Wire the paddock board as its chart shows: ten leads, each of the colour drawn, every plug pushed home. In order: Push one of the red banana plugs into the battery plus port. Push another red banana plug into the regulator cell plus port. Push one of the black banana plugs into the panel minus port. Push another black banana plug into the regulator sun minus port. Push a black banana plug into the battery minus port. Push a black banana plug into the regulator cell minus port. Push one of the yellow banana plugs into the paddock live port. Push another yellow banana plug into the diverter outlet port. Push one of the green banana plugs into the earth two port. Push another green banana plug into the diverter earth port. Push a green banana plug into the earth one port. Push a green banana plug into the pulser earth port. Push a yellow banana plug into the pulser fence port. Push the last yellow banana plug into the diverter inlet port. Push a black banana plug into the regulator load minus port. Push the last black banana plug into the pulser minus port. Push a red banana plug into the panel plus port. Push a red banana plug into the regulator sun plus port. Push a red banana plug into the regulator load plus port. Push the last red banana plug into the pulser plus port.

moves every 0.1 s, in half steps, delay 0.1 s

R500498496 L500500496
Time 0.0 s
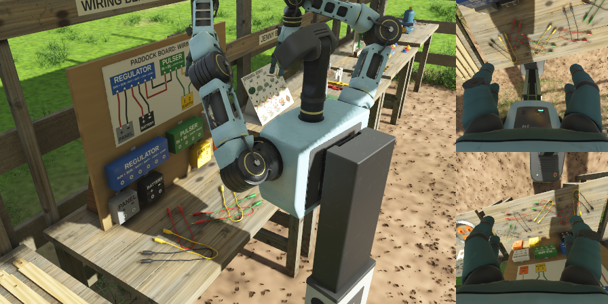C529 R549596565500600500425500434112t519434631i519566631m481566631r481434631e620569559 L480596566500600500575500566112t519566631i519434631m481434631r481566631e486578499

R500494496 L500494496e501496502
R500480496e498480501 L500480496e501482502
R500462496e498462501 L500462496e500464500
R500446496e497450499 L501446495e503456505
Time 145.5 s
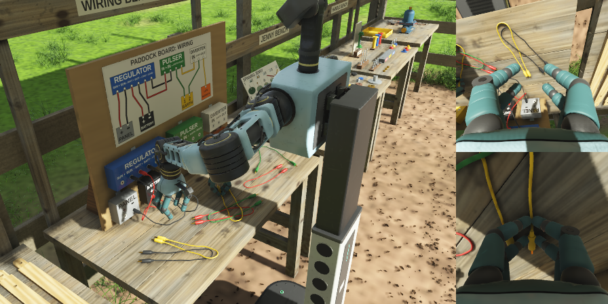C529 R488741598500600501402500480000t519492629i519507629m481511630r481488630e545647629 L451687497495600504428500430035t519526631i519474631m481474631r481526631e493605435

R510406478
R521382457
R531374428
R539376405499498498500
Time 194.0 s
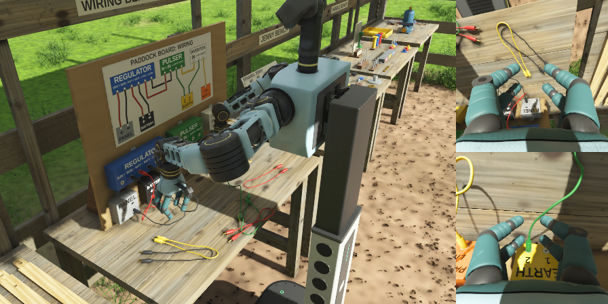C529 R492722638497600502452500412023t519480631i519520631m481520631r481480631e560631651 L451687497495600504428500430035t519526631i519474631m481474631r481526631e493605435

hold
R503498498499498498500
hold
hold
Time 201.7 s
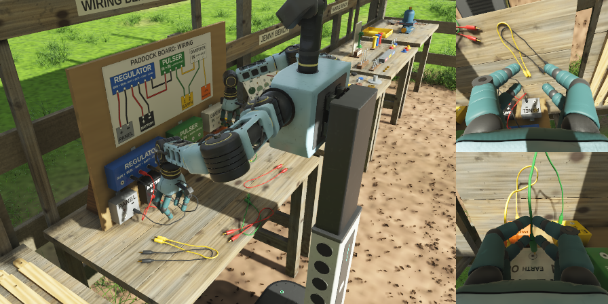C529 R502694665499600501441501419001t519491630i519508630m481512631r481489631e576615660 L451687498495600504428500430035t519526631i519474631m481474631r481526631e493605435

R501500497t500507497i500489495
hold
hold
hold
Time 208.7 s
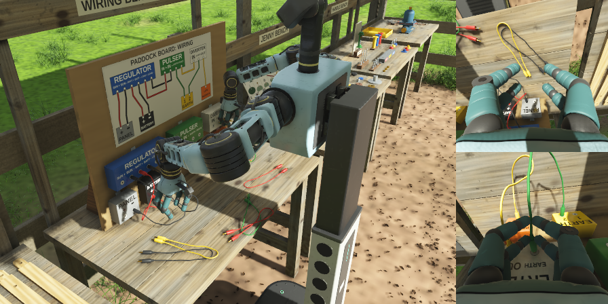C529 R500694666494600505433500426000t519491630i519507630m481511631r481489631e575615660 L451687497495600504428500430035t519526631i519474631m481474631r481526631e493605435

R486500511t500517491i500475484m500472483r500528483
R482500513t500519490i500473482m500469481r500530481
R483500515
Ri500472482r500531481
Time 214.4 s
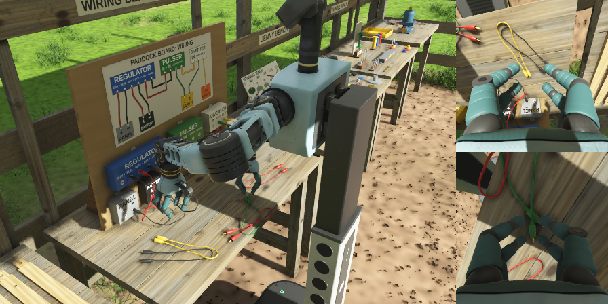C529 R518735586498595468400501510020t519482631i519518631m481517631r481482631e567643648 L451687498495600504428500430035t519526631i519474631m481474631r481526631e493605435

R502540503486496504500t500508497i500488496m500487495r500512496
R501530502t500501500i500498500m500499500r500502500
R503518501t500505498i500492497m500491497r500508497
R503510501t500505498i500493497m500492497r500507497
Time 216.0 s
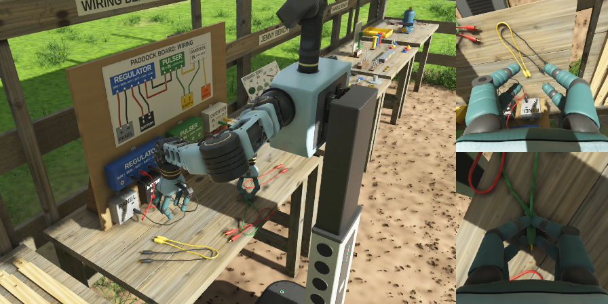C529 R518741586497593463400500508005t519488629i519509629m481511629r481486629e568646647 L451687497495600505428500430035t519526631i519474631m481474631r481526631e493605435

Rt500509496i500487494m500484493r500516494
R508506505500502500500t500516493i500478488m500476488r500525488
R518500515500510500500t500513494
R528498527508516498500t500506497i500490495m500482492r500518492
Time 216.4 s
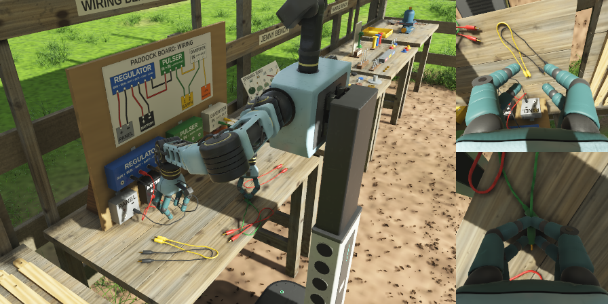C529 R518741587496593463400499510000t519493628i519504627m481511629r481488629e569646647 L451687497495600505428500430035t519526631i519474631m481474631r481526631e493605435

R538500533526522494500t500499500i500499500m500491497r500508497
R538502533539524491500t500494502i500507503m500499500r500500501
R531502528542522492500r500501500
R522502522535518493500i500506502r500501500
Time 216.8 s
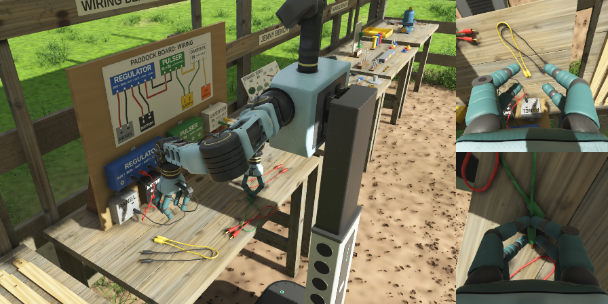C529 R524741593496599484403500524005t519488630i519509629m481513630r481486630e571646649 L451687498495600504428500430035t519526631i519474631m481474631r481526631e493605435

R512500512525510495500t500497501i500506501m500501500r500500499e481502492
R507500503517506497500t500495501i500507501m500503500r500498500
R500496493511502498500t500494502i500507502m500505501r500497501
R499496487510500497500t500496501r500497501
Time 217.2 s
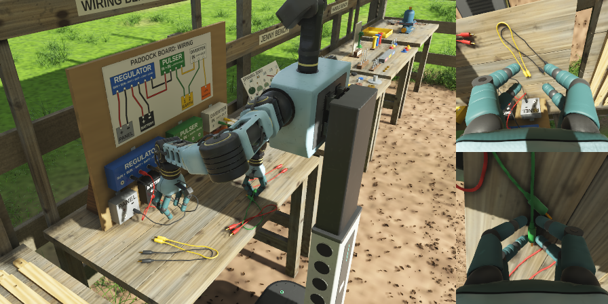C529 R525741594498600494404500528017t519483631i519516631m481516631r481484631e569646647 L451687498495600504428500430035t519526631i519474631m481474631r481526631e493605435

R497494483511500496500i500503501
R498496485511500496500m500501500
R500496488508500498500t500501500
hold
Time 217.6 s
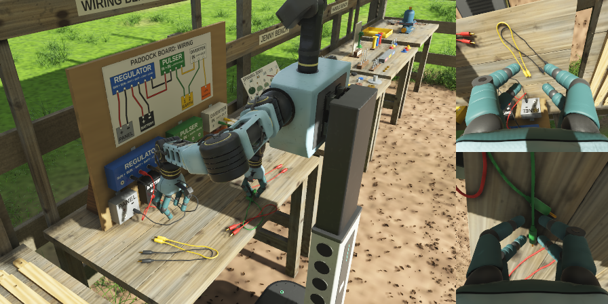C529 R525740592500600499404500527020t519482631i519518631m481517631r481483631e565647645 L451687497495600504428500430035t519526631i519474631m481474631r481526631e493605435

hold
R503500501
hold
Ri500499500
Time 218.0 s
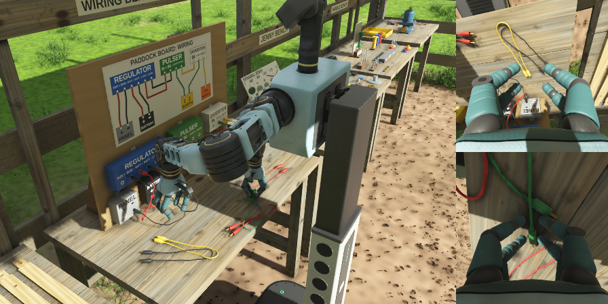C529 R525740592500600500404500527019t519483631i519518631m481517631r481483631e565648645 L451687498495600504428500430035t519526631i519474631m481474631r481526631e493605435

hold
hold
R503506501500494500500t500501500i500499500m500499500r500501500
R501510502501490502500t500504499i500495499m500495499r500505499
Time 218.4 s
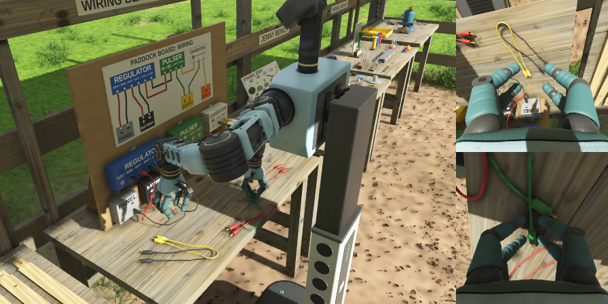C529 R524741592500600500404500527018t519483631i519517631m481517631r481483631e565648644 L451687497495600504428500430035t519526631i519474631m481474631r481526631e493605435

R501510497t500501500i500499500m500499500r500501500
R500506493
R500504493500498500500
R501504495
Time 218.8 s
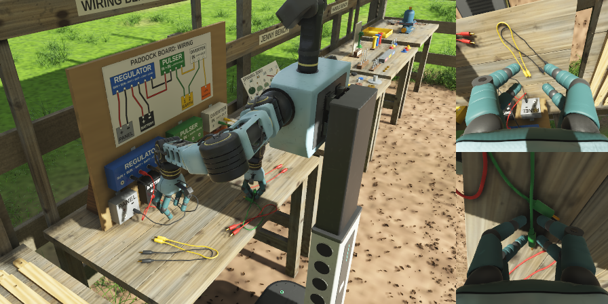C529 R524742591500600500403500523015t519484631i519515631m481516631r481485631e564648643 L451687497495600504428500430035t519526631i519474631m481474631r481526631e493605435

R501504497
R502506499t500505500i500495500m500496500r500504500
R502506499
R502508499t500505500m500495500r500504500
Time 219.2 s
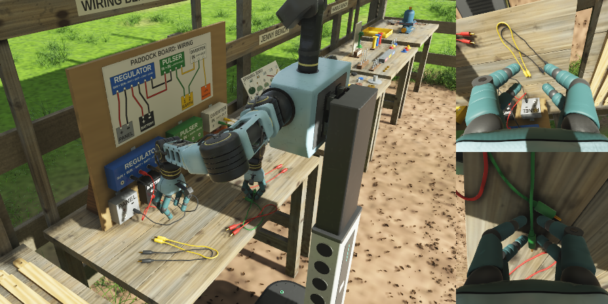C529 R524742590500600500403500522010t519487631i519513631m481514631r481486631e564649643 L451687497495600504428500430035t519526631i519474631m481474631r481526631e493605435

Rt500503499i500496499m500496499r500504499
R501510502t500508496i500487494m500485494r500515494
Rt500514492i500478487m500476487r500524487
R503510501t500516492i500476486m500472485r500529485
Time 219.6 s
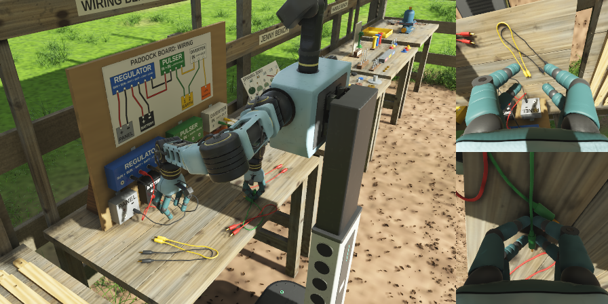C529 R524743590500600501403500523000t519492629i519507629m481512630r481488630e563649643 L451687497495600504428500430035t519526631i519474631m481474631r481526631e493605435

R503510501r500528485
hold
hold
hold
R503480501
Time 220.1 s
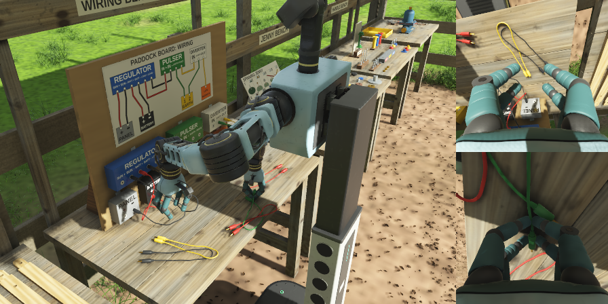C529 R524743590500600501403500523000t519492629i519507629m481512630r481488630e563649643 L451687497495600504428500430035t519526631i519474631m481474631r481526631e493605435

R497446499500500500500
R477406497e485458521
R455384494e470448516
R425378491e452446505
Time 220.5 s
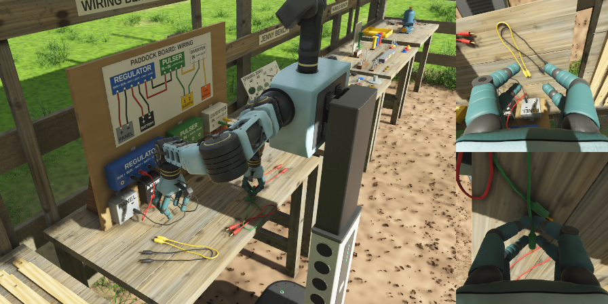C529 R522733590500600501403500523000t519492629i519507629m481512630r481489630e562644646 L451687498495600504428500430035t519526631i519474631m481474631r481526631e493605435

R401378490500498500500e438450490
R386382489500492500500e429452479
R383382488500484500500e428448473
R394376486500476500500e432442473
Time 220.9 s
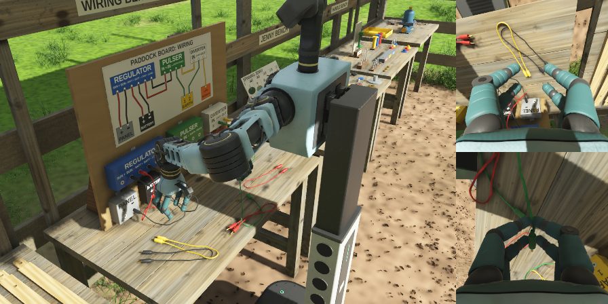C529 R505712588500600501402500520000t519492629i519507629m481512630r481489630e551635643 L451687497495600504428500430035t519526631i519474631m481474631r481526631e493605435

R409366489500470500500e441438475
R429356491498466501500e452430482
R445346493498464501500
R465340495498462501500
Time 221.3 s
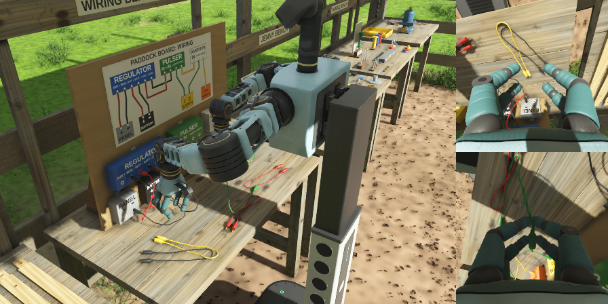C529 R488686586500600500400500500000t519492629i519507629m481512630r481489630e542623640 L451687497495600504428500430035t519526631i519474631m481474631r481526631e493605435

R480336498500462500500
R493334500500460500500
R498334501500460500500
R504334502500462500500e490416487
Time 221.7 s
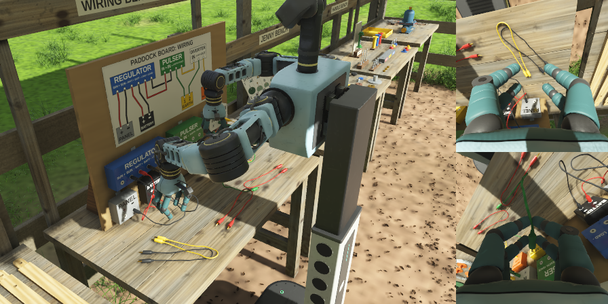C529 R485661585499600500402499479000t519492629i519507629m481512630r481489630e539611639 L451687497495600504428500430035t519526631i519474631m481474631r481526631e493605435

R507336503500466500500e495400484
R508346502502472499500e507390484
R508360502500476500500e513386478
R505388501500482500500e514404477
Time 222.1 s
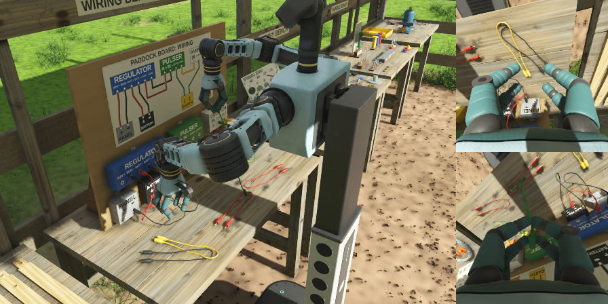C529 R485630586499600500409500459000t519492629i519507629m481512630r481489630e540593637 L451687497495600504428500430035t519526631i519474631m481474631r481526631e493605435

R505414501500488500500e511432479
R504450502e505464485
hold
hold
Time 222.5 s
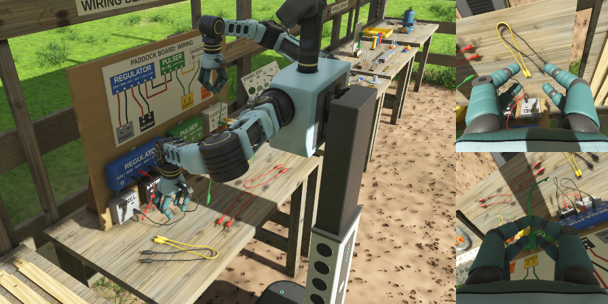C529 R485619586500600500411500454000t519493629i519507629m481512630r481489630e542584634 L451687497495600504428500430035t519526631i519474631m481474631r481526631e493605435

hold
R504500500500500500500
hold
hold
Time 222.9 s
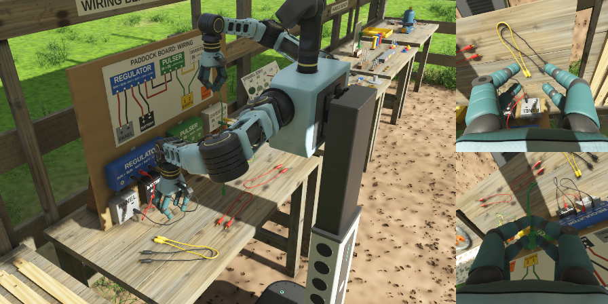C529 R485619586500600500411500454000t519493629i519507629m481512630r481489630e542584634 L451687498495600504428500430035t519526631i519474631m481474631r481526631e493605435

hold
hold
R504498500
hold
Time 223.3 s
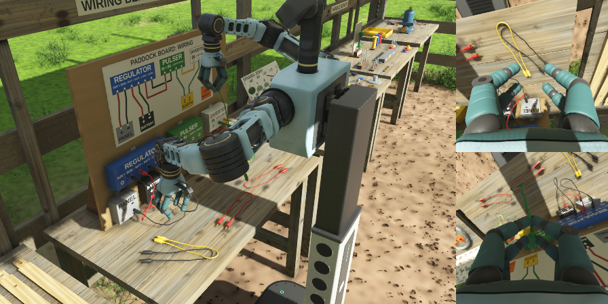C529 R485619586500600500411500454000t519493629i519507629m481512630r481489630e542584634 L451687497495600504428500430035t519526631i519474631m481474631r481526631e493605435

hold
hold
hold
hold
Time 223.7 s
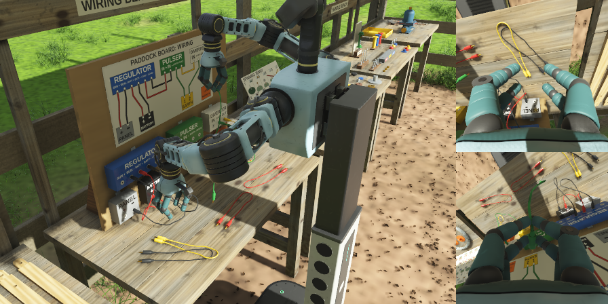C529 R485619586500600500411500454000t519493629i519507629m481512630r481489630e542584634 L451687497495600504428500430035t519526631i519474631m481474631r481526631e493605435

hold
hold
hold
hold
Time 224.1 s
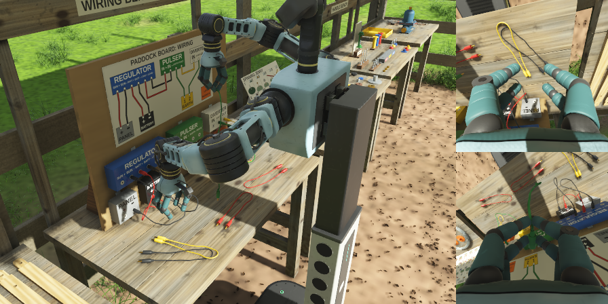C529 R485619586500600500411500454000t519493629i519507629m481512630r481489630e542584634 L451687497495600504428500430035t519526631i519474631m481474631r481526631e493605435

hold
hold
hold
hold
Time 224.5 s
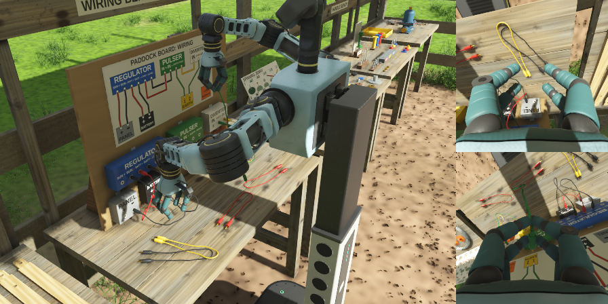C529 R485619586500600500411500454000t519493629i519507629m481512630r481489630e542584634 L451687497495600504428500430035t519526631i519474631m481474631r481526631e493605435

hold
hold
hold
hold
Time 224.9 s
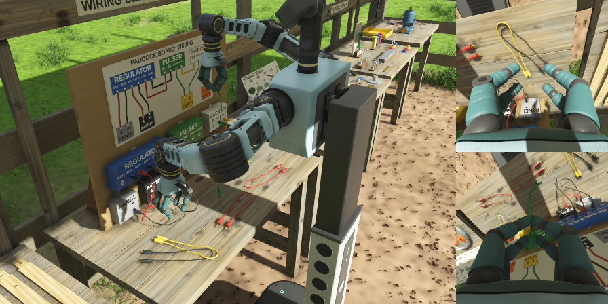C529 R485619586500600500411500454000t519493629i519507629m481512630r481489630e542584634 L451687497495600504428500430035t519526631i519474631m481474631r481526631e493605435

hold
hold
hold
hold
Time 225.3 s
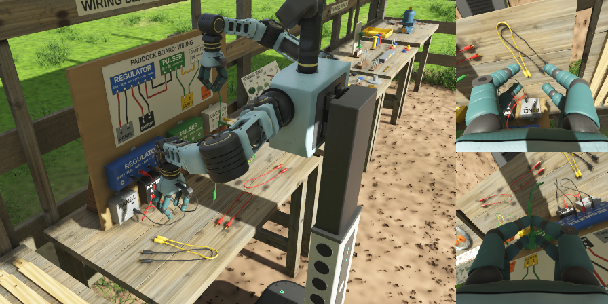C529 R485619586500600500411500454000t519493629i519507629m481512630r481489630e542584634 L451687497495600504428500430035t519526631i519474631m481474631r481526631e493605435

hold
hold
hold
hold
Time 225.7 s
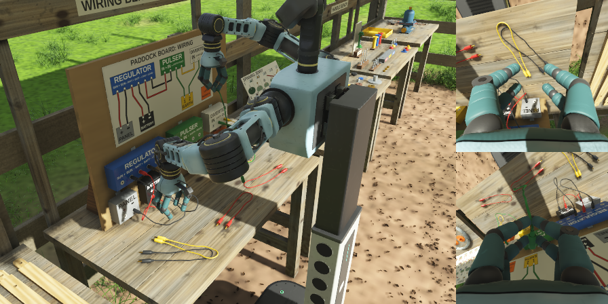C529 R485619586500600500411500454000t519493629i519507629m481512630r481489630e542584634 L451687497495600504428500430035t519526631i519474631m481474631r481526631e493605435

hold
hold
hold
hold
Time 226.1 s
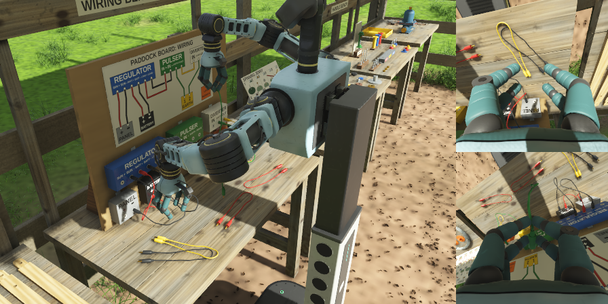C529 R485619586500600500411500454000t519493629i519507629m481512630r481489630e542584634 L451687497495600504428500430035t519526631i519474631m481474631r481526631e493605435

hold
hold
hold
hold
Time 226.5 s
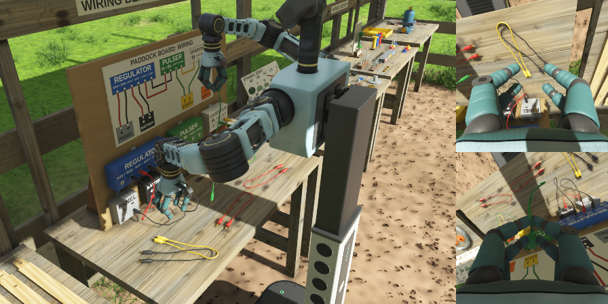C529 R485619586500600500411500454000t519493629i519507629m481512630r481489630e542584634 L451687497495600504428500430035t519526631i519474631m481474631r481526631e493605435

hold
hold
hold
hold
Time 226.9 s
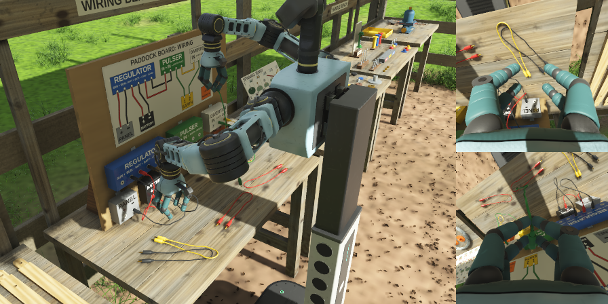C529 R485619586500600500411500454000t519493629i519507629m481512630r481489630e542584634 L451687497495600504428500430035t519526631i519474631m481474631r481526631e493605435

hold
hold
hold
hold
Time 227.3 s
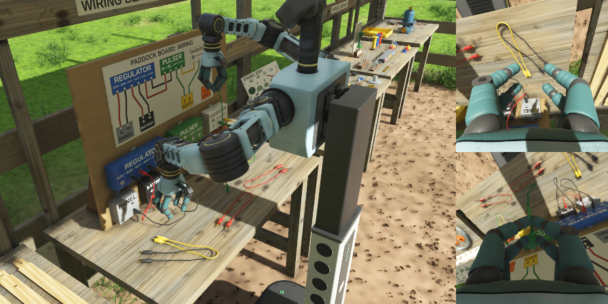C529 R485619586500600500411500454000t519493629i519507629m481512630r481489630e542584634 L451687497495600504428500430035t519526631i519474631m481474631r481526631e493605435

hold
hold
hold
hold
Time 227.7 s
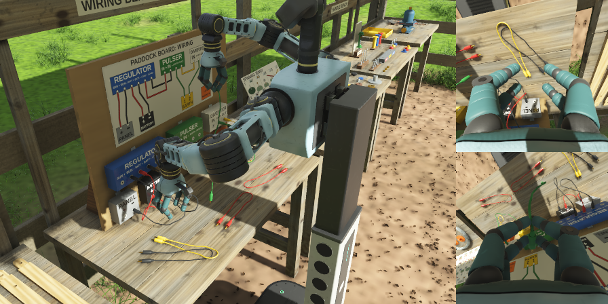C529 R485619586500600500411500454000t519493629i519507629m481512630r481489630e542584634 L451687497495600504428500430035t519526631i519474631m481474631r481526631e493605435

hold
hold
hold
hold
